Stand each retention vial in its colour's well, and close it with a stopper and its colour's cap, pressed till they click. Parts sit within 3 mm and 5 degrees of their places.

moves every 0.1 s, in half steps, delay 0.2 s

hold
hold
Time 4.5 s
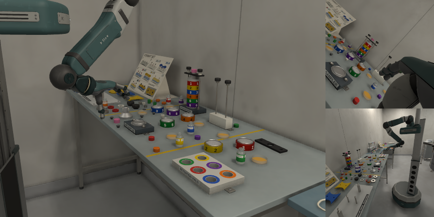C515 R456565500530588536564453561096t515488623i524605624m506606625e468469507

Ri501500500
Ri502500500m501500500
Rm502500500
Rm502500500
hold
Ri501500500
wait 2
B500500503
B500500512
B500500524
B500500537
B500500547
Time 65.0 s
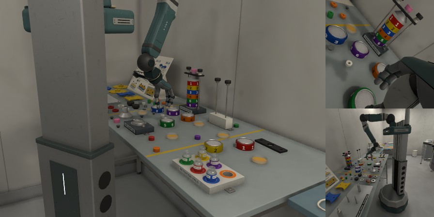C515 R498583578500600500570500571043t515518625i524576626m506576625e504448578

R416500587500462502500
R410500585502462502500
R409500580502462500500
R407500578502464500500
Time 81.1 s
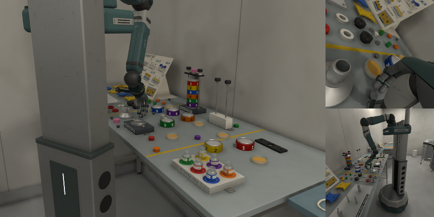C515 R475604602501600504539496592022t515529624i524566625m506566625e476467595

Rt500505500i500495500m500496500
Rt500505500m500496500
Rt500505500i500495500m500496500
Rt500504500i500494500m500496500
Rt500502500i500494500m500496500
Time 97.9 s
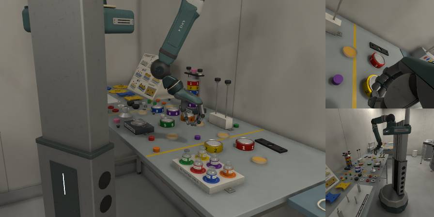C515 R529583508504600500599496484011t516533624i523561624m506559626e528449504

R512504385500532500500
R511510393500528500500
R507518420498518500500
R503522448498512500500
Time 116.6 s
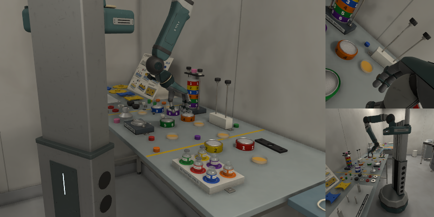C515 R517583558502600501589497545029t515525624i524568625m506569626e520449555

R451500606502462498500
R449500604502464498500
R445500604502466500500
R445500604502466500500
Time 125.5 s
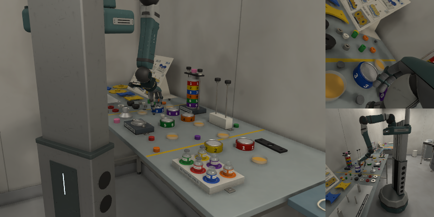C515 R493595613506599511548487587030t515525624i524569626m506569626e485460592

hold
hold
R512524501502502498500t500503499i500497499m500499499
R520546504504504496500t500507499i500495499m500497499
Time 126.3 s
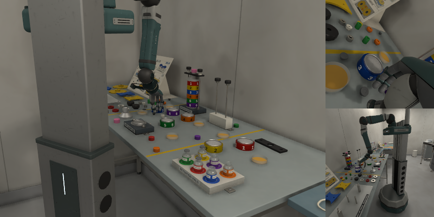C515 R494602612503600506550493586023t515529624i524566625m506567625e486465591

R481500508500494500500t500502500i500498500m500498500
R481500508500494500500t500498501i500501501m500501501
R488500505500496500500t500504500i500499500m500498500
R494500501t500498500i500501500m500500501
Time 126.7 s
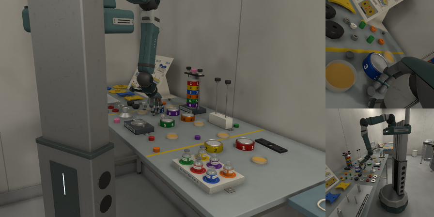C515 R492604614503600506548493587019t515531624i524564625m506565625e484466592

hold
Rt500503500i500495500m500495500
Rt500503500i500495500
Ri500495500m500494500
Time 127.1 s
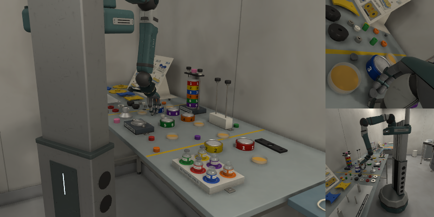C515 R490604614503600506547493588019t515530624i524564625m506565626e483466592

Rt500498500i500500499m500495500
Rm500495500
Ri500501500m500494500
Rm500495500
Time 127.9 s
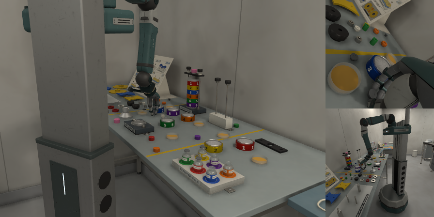C515 R490604614503600506547493588012t515531624i524562626m506552625e483466592

Rt500504499i499497499m500499500
Rt501508497i499496498m500497498
Ri499495498
Rt502509498i499493498m499496499
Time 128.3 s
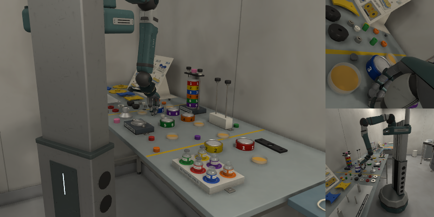C515 R490604614503600506547493588008t515533624i524561626m506551625e483466592

hold
hold
Ri499492498m500499499
Rt502508497i498491497m500499499
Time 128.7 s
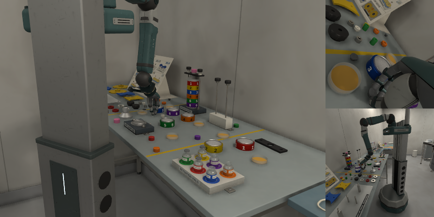C515 R490604614503600506547493588004t515535624i524562626m506547624e483466592

R500500498
R499498492
R497496486
R496496482500502500500
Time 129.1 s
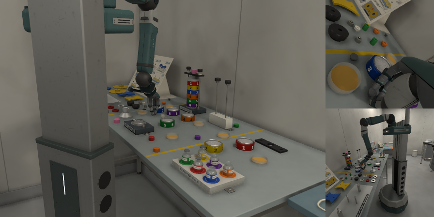C515 R490604614503600506547493588004t514535624i524561626m506546623e483466592

R496498480
R496502478500502500500
R496504482t502507499i499494499
R497504488t501502500i500498500
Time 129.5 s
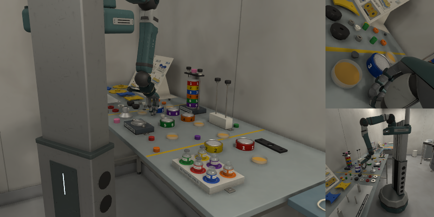C515 R489604610503600506547493588004t514535623i524561626m506546623e484466592

R500500496t500499500i500501500m500501500
Rt500497499i500503499m500504500
Rt500495499i500505499m500506500
Rt501488500i500510499m500519502
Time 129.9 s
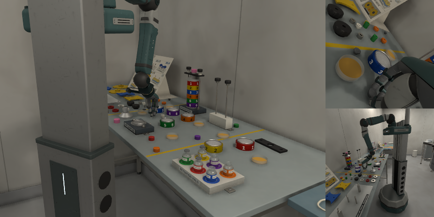C515 R489604608504600506548493588006t514534624i524563626m506547623e484467592

R500500500t501492501i500506500m500518502
Rt501496501i500501500m501514502
R500496500
R498478498
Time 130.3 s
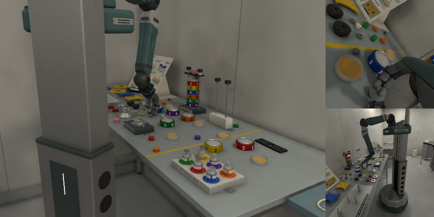C515 R489604608503600506548493588029t515524624i524571625m506565625e484467592

R496460496498500502500
R491452491
R487458489496498502500
R491474491
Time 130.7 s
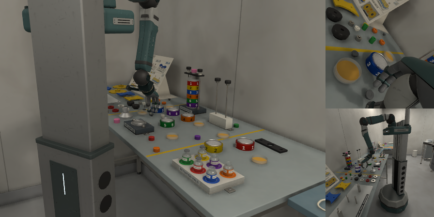C515 R488600608503600506548493588029t515525624i524569625m507568625e484463592

hold
hold
hold
R503524510t500502500m500499500
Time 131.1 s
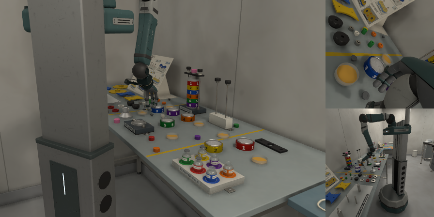C515 R487594606502600504547495588029t515525624i524569625m507568625e484457593

R504544518t500506499i500498500m500497499
R503550514t500502500i499500500m500499500
R501540506500500500500t500505499i500498499m500498499
R500524502t500499500i500499500m500500501
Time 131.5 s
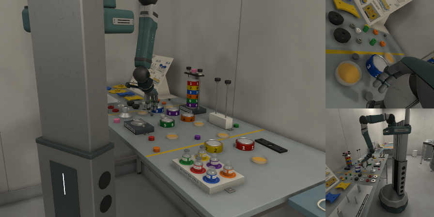C515 R487601608502600504547496588024t515528624i524568625m507567625e483463593

Rt500504499i500498500m500498500
Rt500507499i500497500m500497499
Rt500502501i500497501m500496500
Rt500500501i500497500m500496500
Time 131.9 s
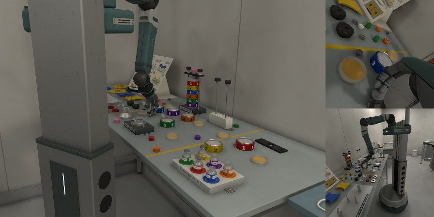C515 R487604609502600504547495588021t515530623i524566625m507566625e483466592

Rt500501501i500496500
Rt500503500i500495500m500496500
Rt500502500m500496500
Ri500500499m499500500
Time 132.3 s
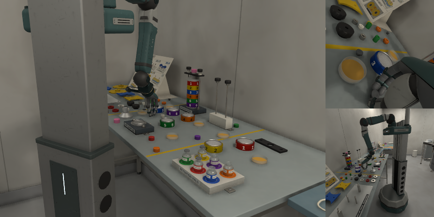C515 R487604609502600504547495588014t515532624i524562625m507561625e483466592

Rt500506498i500499499m500499499
Rt501510497i499497499m500497498
Rt501510497i499496499m500496498
Ri499495498m500495498
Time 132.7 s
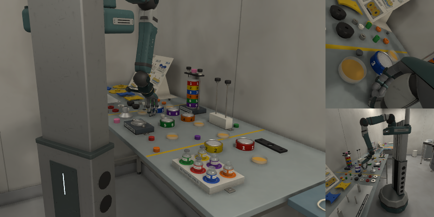C515 R487604609502600504547495588013t515534624i524562625m506561625e483466592

hold
hold
R500470500
R502438496
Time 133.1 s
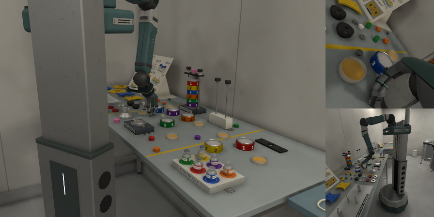C515 R487604609502600504547495588011t515534624i524561625m507560625e483466592

R510414483500504500500
R519410462500510500500
R534428435500518500500
R546456412500526500500
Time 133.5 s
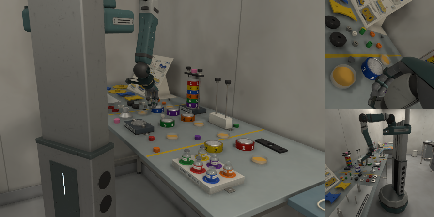C515 R489589605502600504550495587011t515534624i524561625m507560625e486451592

R553480398500532502500
R555494394500534500500
R554500392498536500500
R554502392498538500500
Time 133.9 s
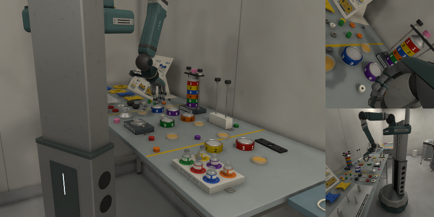C515 R499583586503600504566495575011t515534624i524561625m507560625e500448581

R552502392500538500500
R551502394500540498500
R549500394498540500500
R547500396498540500500
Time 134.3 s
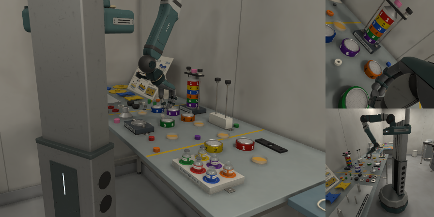C515 R508583568503600503582495557011t515534624i524561625m507560625e511450569

R545500396498540500500
R541500395498540500500
R541500393498540498500
R539500393498540498500
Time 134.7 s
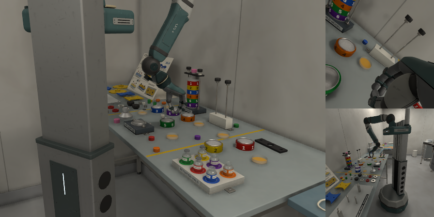C515 R517583547503600502595496532011t515534624i524561625m507560625e523452548

R538500391498540500500
R538498387498540500500
R536498385498538500500
R532500384498536500500
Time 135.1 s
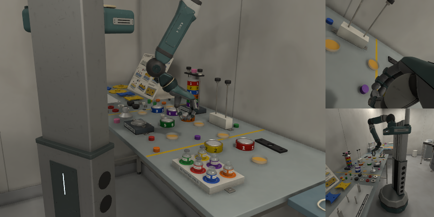C515 R526583523504600501600496500011t515534624i524561625m507560625e529450519

R530500384498536500500
R526500382500534500500
R526500382500532500500
R524500384498530500500
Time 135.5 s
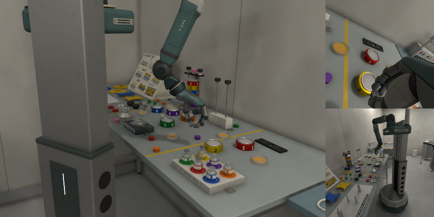C515 R532583502504600500597496478011t515534624i524561625m507560625e527448502

R524498384498528500500
R522500381500528500500
R522504385500526500500
R521510393498522500500
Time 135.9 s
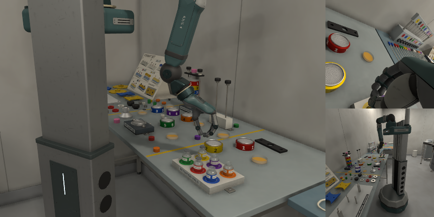C515 R538583476504600499590496456011t515534624i524561625m507560625e520444480

R515518421498514500500
R508522451498508500500
R502516478
R499506492500502500500
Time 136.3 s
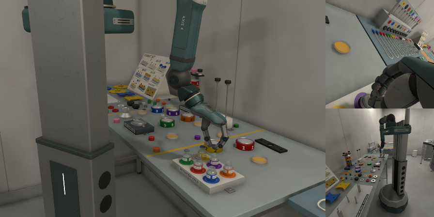C515 R541587459504600498584496446011t515534624i524561625m507560625e515447472

hold
hold
R500510500
R500518498t500507498i500497499m500496498
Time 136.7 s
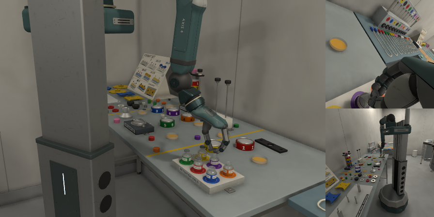C515 R541587458504600498583496445011t515534624i524561625m507560625e515448471

R500516498t500502500i500499500m500499500
Rt500499500i500501500m500501500
Rt500497500i500503500m500503500
Rt500497500i500504500m500504500
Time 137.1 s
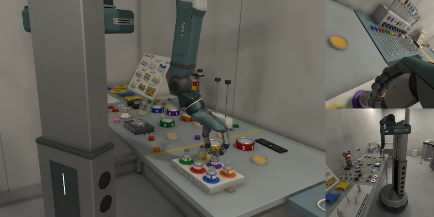C515 R541590458504600498583496445013t515533624i524562625m507561625e515450471

hold
Rt500497500i500501500
Rm500501500
hold
Rt500499500
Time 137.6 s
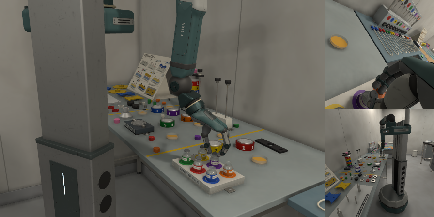C515 R541590458504600498583496445021t515529624i524565625m507565625e515450471

Ri500501500
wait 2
R502484498
R508472495
R519482488
R527502484
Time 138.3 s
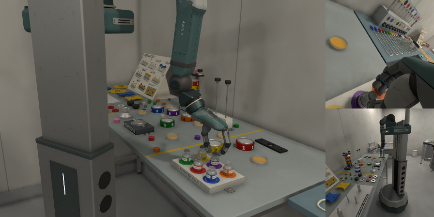C515 R542587458504600498583496445022t515528624i524566625m507565625e515448471

R519518488
R508524495
R500526500
R498532502
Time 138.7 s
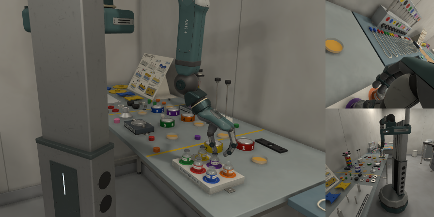C515 R546588455504600498583496445022t515528624i524566625m507565625e515449471

R500534500
Rt500497501
Rt501497502
Rt501497502
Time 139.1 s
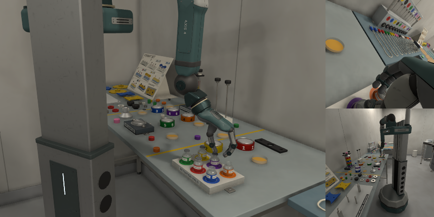C515 R545589456503600499583497445021t514530623i524566625m507565625e515449471

R498528498
R498504502t502496503
R495480514498498498500t502492503i500503500m500504500
R486468547498492498500t502491502
R475466584498486496500t500496500
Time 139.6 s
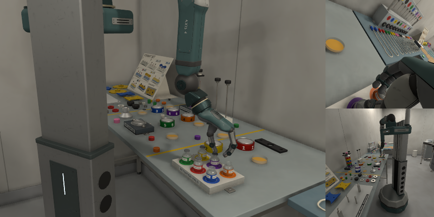C515 R545588456502600499584497445022t515528625i524566625m507565625e515447472

R469480606500482498500t499501499
R470494612500480498500
R472500610502478500500
R470500612502476500500
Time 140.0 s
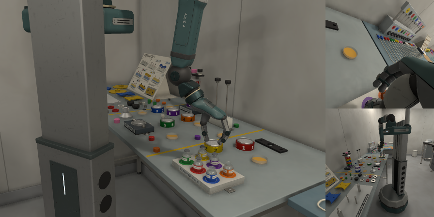C515 R540583473504600499589496454031t516523625i524569625m507569625e520444481

R468500614502474500500
R468502614502472500500
R470502614502470500500
R470502612502470500500
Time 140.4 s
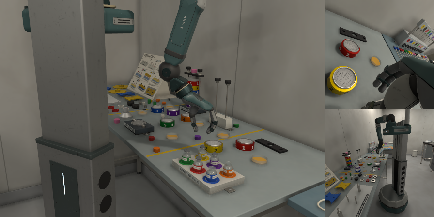C515 R534583495504600500595496470030t515524625i524569625m507569625e526446496

R466500613502468500500
R464500613502466500500
R464500613502464500500
R464502611502464500500
